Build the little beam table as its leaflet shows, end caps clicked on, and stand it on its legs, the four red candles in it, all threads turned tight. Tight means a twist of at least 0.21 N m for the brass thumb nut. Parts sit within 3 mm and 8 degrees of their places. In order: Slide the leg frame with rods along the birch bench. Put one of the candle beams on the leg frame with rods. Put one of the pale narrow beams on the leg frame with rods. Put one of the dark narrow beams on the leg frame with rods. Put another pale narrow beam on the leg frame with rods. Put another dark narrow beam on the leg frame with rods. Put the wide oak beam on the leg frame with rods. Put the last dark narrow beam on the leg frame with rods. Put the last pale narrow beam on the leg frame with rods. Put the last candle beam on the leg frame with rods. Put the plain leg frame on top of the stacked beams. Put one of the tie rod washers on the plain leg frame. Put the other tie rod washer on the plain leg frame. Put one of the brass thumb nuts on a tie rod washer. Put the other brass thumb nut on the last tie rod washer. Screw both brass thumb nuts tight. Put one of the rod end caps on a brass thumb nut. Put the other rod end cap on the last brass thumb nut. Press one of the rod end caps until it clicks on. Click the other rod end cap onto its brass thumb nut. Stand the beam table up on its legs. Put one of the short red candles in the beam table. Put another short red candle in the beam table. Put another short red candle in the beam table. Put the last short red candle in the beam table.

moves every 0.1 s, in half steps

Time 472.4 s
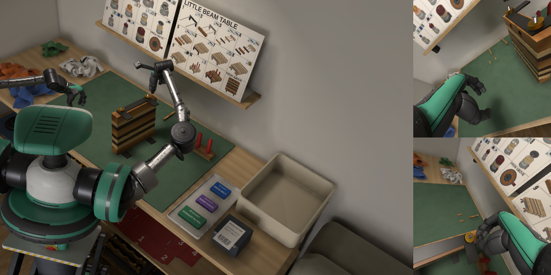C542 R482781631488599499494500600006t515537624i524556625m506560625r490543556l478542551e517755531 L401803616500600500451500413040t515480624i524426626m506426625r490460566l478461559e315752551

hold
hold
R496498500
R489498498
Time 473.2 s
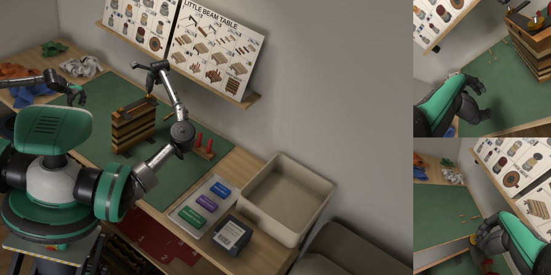C542 R478781631488599499494500600006t515537624i524556625m506560625r490543556l478542551e516755531 L401803616500600500451500413040t515480624i524426626m506426625r490460566l478461559e315752551

R489504498i499494498
R494504499
R498506499
R501508498
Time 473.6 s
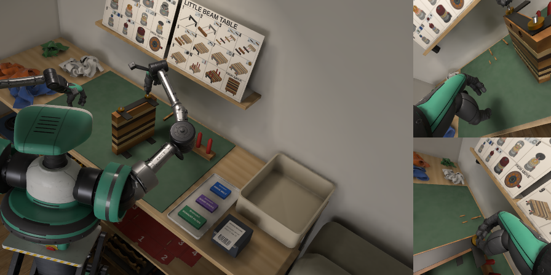C542 R477782631488599499494500600006t514537624i524555625m506560625r490543556l478542551e516755531 L401803616500600500451500413040t515480624i524426626m506426625r490460566l478461559e315752551

R501510498
R500510500
R500506500t501510497
hold
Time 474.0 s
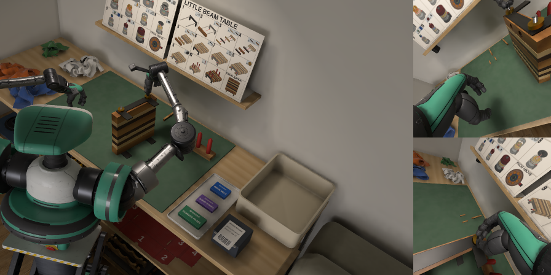C542 R477784631488599499494500600006t514537624i524555625m506560625r490543556l478542551e517756531 L401803616500600500451500413040t515480624i524426626m506426625r490460566l478461559e315752551

hold
R500502500
R500504500
R500506500
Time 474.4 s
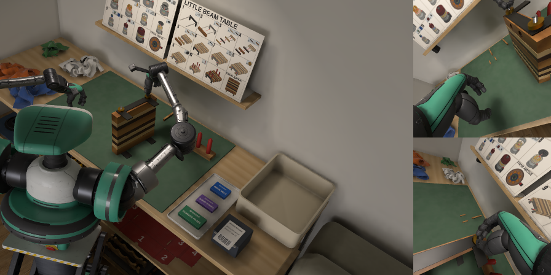C542 R477785631488599499494500600006t515537624i524555625m506560625r490543556l478542551e517757531 L401803616500600500451500413040t515480624i524426626m506426625r490460566l478461559e315752551

R502506501
Re500494496
hold
hold
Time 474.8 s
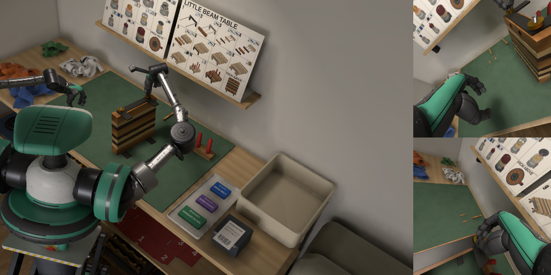C542 R477785631488599499494500600006t515537624i524555625m506559625r490543556l478542551e517756531 L400803615500600500451500413040t515480624i524426626m506426625r490460566l478461559e315752551

hold
hold
Rt500505499i499498499m500498499
Rt499500500i500499500m500499500
Rt500499500i500501500m500501500
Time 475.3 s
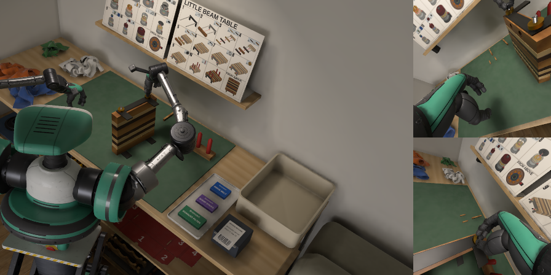C542 R477785631488599499494500600007t515536624i524556625m506560625r490543556l478542551e517756531 L401803616500600500451500413040t515480624i524426626m506426625r490460566l478461559e315752551

Rt500499500i500502500m500502500
Rt500498500i500503500m500503500
Rt500498500i500503500m500503500
Rt500492499i500510500m500507500r500500503l501498502
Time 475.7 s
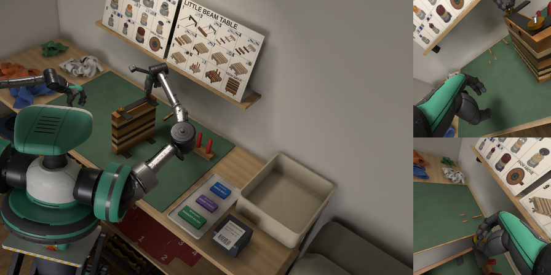C542 R477786631488599499494500600012t515533625i524559625m506562625r490543556l478542551e517756531 L401803616500600500451500413040t515480624i524426626m506426625r490460566l478461559e315752551

Rt500493500m500505500r500499504l500499503
Rr500497505l501498506
Rm501501500r500498506l500499504
Rr500500504
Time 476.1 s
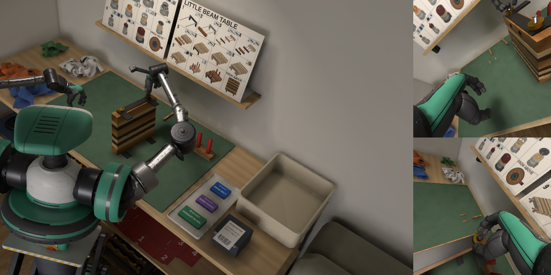C542 R477785631488599499494500600026t515527624i524567625m506567625r490540562l478540556e517756531 L401803616500600500451500413040t515480624i524426626m506426625r490460566l478461559e315752551

Rr500501503l500500502
Ri500500501r500500502
hold
Rl501500501
R500496500r500500501 L499500502t500497500i500504500m500503500
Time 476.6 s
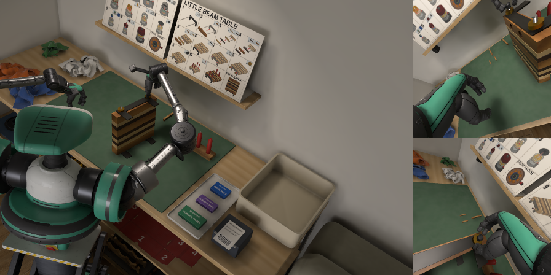C542 R477785631488599499494500600026t515526625i524568626m507568625r490540565l478540558e517756531 L401803616500600500451500413040t515480624i524426626m506426625r490460566l478461559e315752551

R500484500l501500501 L491504507t500495500i500505500m500505500
R498470499 L481512517500502500500t500496500i500502500m500501500
R499460497l500499501 L462526533500504500500t501486497i499507498m500506498r500500498l501500499
R504458493 L445538546500506500500t500497500i500503500m500502500r499500500l501500500
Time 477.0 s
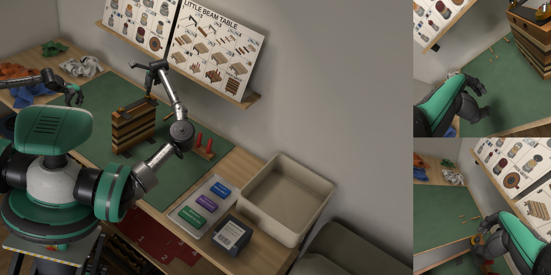C542 R477780631488599499494500600026t515526625i524568626m507568625r490541566l479539559e516754531 L396806620500600500450500414025t516471623i523432625m506431624r490460565l479461559e313754551

R513458478 L429550553500510500500t500492498i499506499m500505499r500500498l500500499
R527458458499500497500 L420560553500512500500t499506501i500497501m500499501r500500501l500500501
R543466430500500493500 L417568551500514500500e481538493
R556476410502500489500 L418570549500514500500e486532496
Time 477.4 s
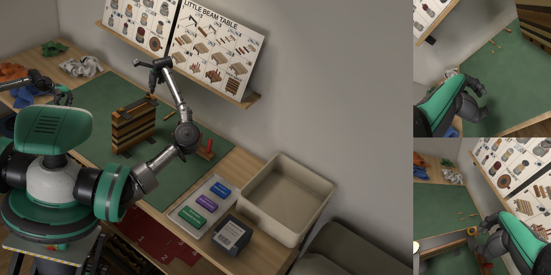C542 R483772621491600499494500600026t515526625i524568626m507568625r490541566l479539560e520752526 L380819631500600499442499418028t515474624i523431625m506431625r490460566l479461560e309762549

R564486400501500487500 L422572549500514500500
R565492399501500487500 L425574548500512500500
R557498411499500490500 L430576552500510500500
R545496427499500495500e534510439 L434570552502508501500
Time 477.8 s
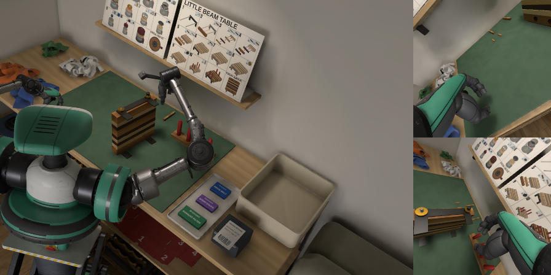C542 R495771602499600501495499600026t515526625i524568626m507568625r490541566l479539560e532754510 L365833641500600499436499423029t515475624i523431626m506431625r490460566l479461560e309769551

R531496451498500496500 L446560547
R518494469 L457548537502502501500
R509496485 L473532526500502500500
L483520518
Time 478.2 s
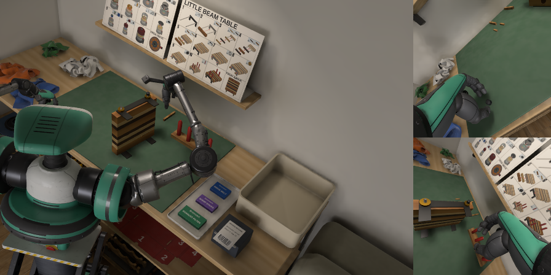C542 R499770597500600500495500600026t515526625i524568626m507568625r490541566l479539560e535755503 L357842648500600499435499424029t515475624i523431626m506431625r490460566l479461560e312775554

hold
hold
L498498499
hold
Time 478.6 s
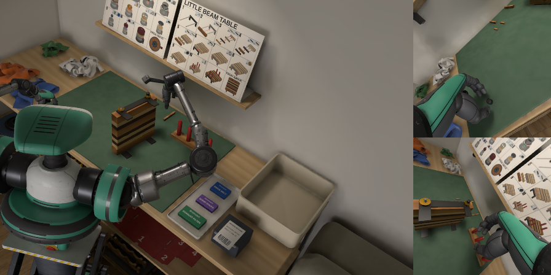C542 R499770597500600500495500600026t515526625i524568626m507568625r490541566l479539560e535755503 L357843649500600499435499424029t515475624i523431626m506431625r490460566l479461560e313775555

hold
hold
R500500500 L503506499501500498500
L504514500
L503522499
